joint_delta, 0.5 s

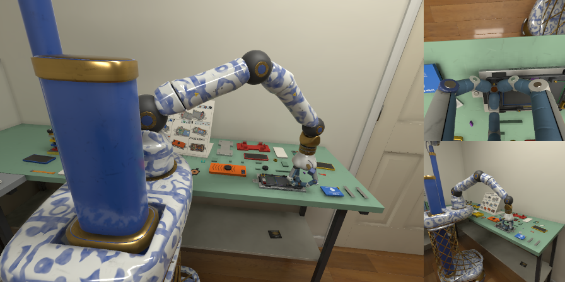R joints 71 60 1 73 -1 47 -127, 250 -538 17, 0 0 -100, 54 84 0, 13, tips 0 -15 132, 12 7 133, -13 7 132. Torso joints 589. Base. Camera -492 -219 504, 92 6 -40, 8 -100 5

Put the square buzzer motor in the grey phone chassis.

R500502500499500499500503t500498500i501501500m499501500 B500500500
